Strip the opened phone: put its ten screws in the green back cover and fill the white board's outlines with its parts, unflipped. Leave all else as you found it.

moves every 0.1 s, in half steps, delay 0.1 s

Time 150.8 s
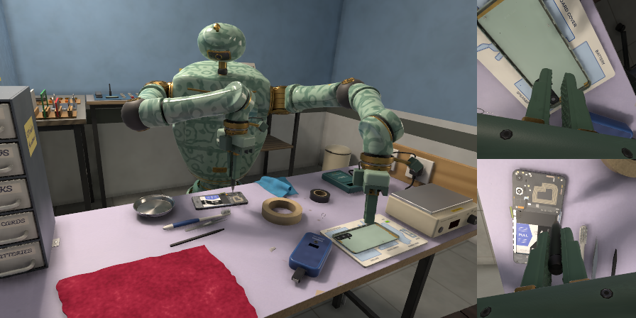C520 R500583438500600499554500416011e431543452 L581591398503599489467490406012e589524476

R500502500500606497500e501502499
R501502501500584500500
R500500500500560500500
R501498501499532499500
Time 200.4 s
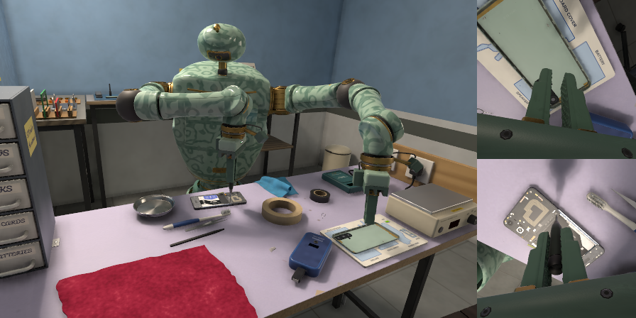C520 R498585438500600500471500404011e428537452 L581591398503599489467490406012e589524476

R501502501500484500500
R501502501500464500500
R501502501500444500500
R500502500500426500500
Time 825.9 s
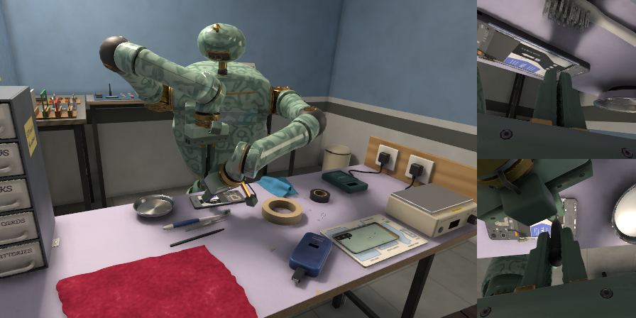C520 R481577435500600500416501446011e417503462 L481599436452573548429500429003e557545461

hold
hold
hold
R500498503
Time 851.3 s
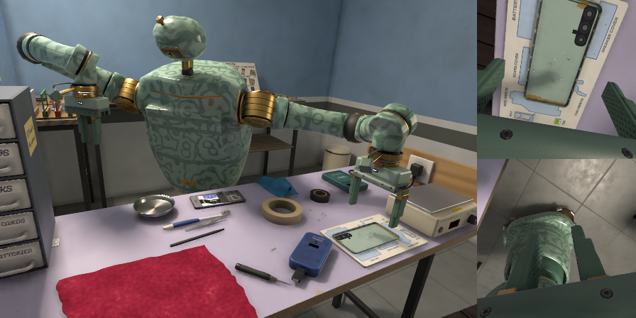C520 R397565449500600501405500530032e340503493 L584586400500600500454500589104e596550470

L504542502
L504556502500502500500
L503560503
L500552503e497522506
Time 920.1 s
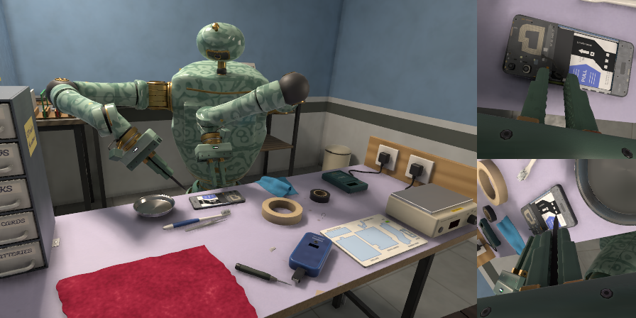C520 R456582435572570502430572497005e363535482 L490597454522583448408500461018e541521462

L543474485500472500500
L559484479500468500500
L571492474500464500500
L576496471500464500500
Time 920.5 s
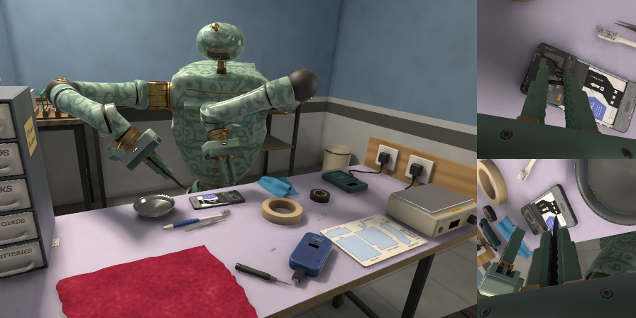C520 R456582435572570502430572497005e363535482 L501592449532583454418500442018e548518463

L576498471500464500500
L578500472500462500500
L578500472500462500500
L576498471499462499500
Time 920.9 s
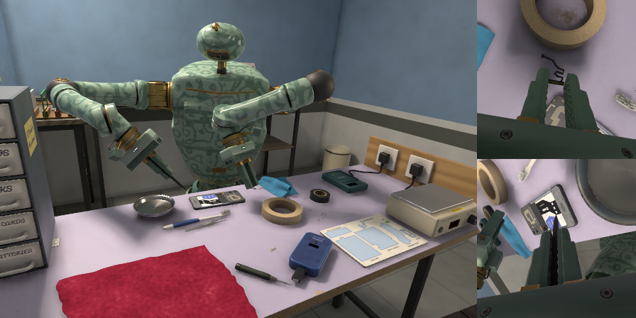C520 R456582435572570502430572497005e363535482 L517592443543583465438500422018e559519464

L575498472499464499500
L575498472500464500500
L576500474500464500500
L576500474500464500500
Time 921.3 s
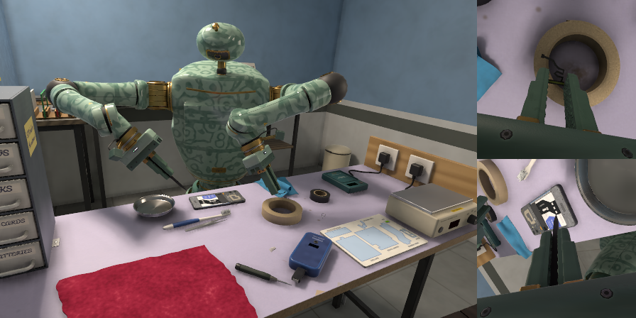C520 R456582435572570502430572497005e363535482 L534592436552583479462500407018e570520466

L575498472500462500500
L573498474500462500500
L573498474499464499500
L573498474499464499500
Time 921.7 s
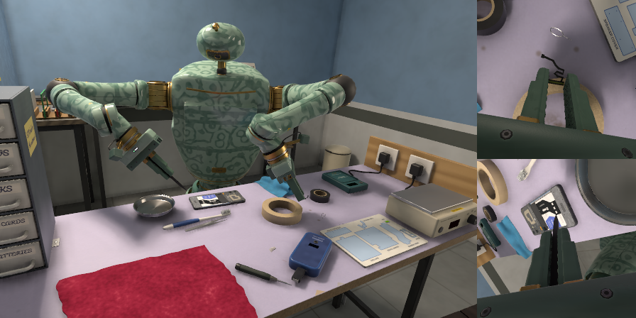C520 R456582435572570502430572497005e363535482 L550592430555583495490500400018e577521469

L573498474500464500500
L573500474500464500500
L572500472499464499500
L571498474499464499500
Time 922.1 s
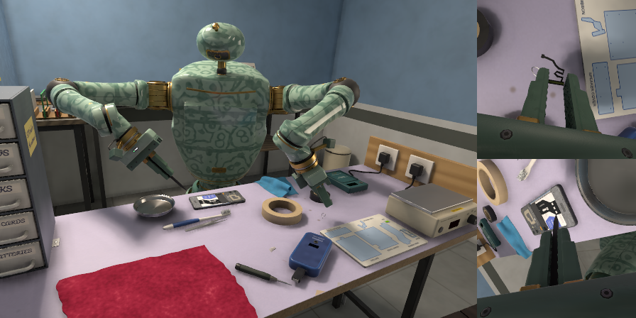C520 R456582435572570502430572497005e363535482 L566593423555583511518500402018e581523470

L571498474500464500500
L569500475500464500500
L559504479499468499500
L546506482499474499500
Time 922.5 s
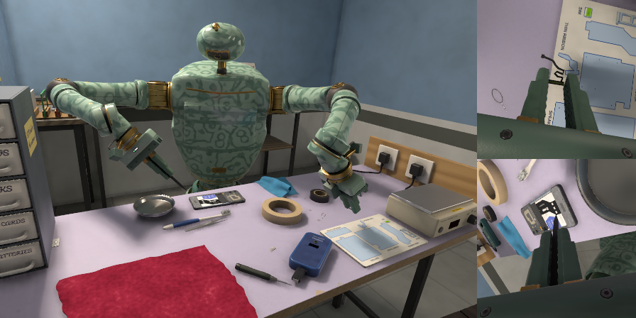C520 R456582435572570502430572497005e363535482 L582593417550583526545501411018e580527469

L530508489499480499500
L516510494499486499500
L507506499
hold
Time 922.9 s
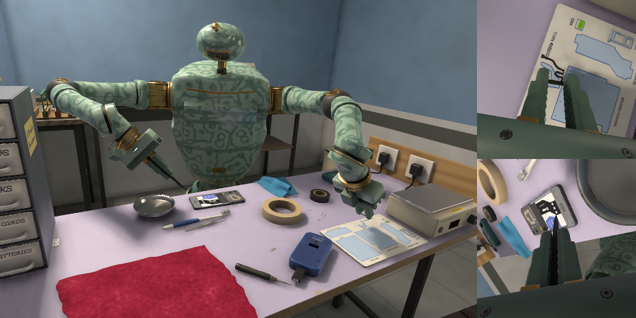C520 R456582435572570502430572497005e363535482 L587595414546583532557500418018e576532466

L500498500500500500500
hold
hold
L499514501
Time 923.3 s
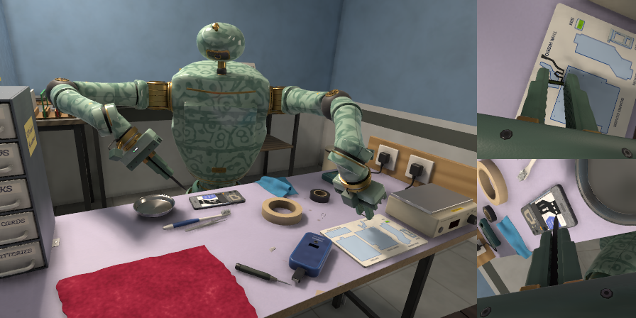C520 R456582435572570502430572497005e363535482 L587595414546583532557500418018e576532466

L499528501
L499530501
L499524501
L500512503
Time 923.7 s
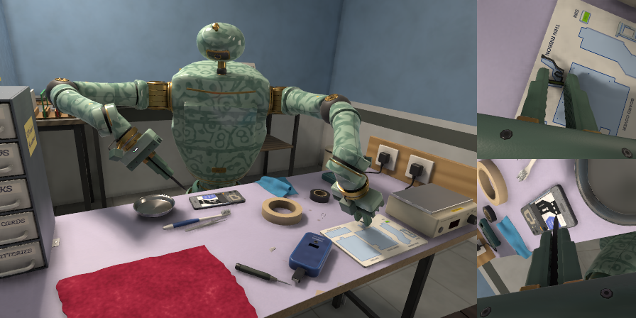C520 R456582435572570502430572497005e363535482 L587601414546583532557500418018e575535466

hold
hold
hold
L500500500
L500504500
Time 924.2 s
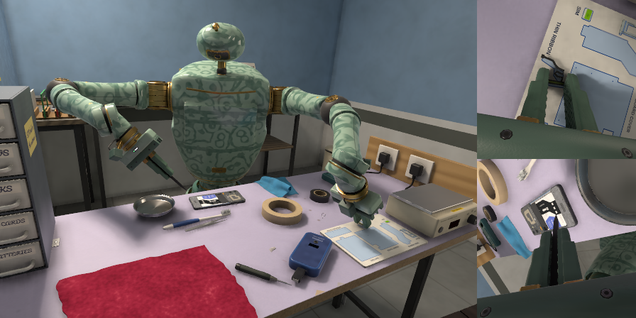C520 R456582435572570502430572497005e363535482 L587602415546583532557500418018e576536466

L500506500
L500506500
L500498500
L500498503
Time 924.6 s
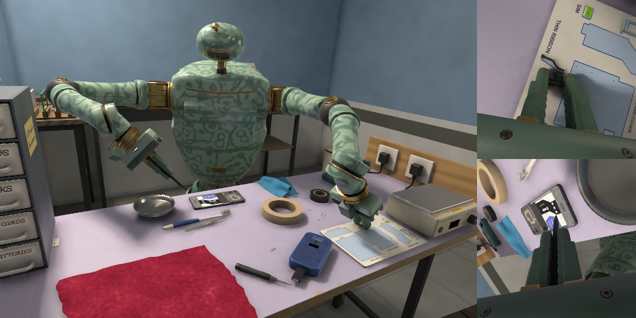C520 R456582435572570502430572497005e363535482 L587603414546583532557500418018e575537465

hold
hold
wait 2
L500500500500500500510
L500498500500500500508
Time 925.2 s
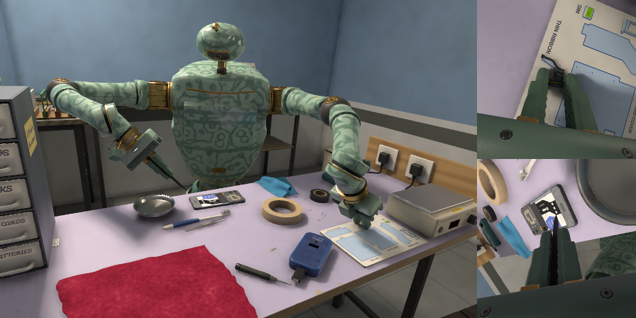C520 R456582435572570502430572497005e363535482 L587603414546583532557500418018e575537466

hold
hold
hold
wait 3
L497470500
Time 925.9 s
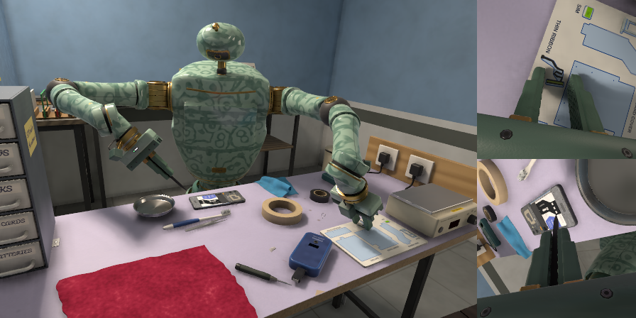C520 R456582435572570502430572497005e363535482 L587603414546583532557500418026e575537465

L493444498
L492438497
L492452497
L496472498
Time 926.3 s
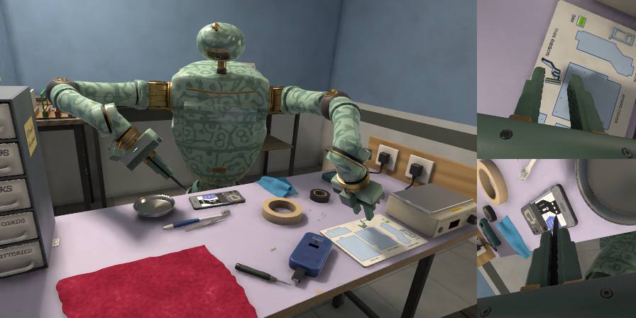C520 R456582435572570502430572497005e363535482 L586593414546583532557500418026e575531466

hold
hold
hold
hold
L484500506499522501540
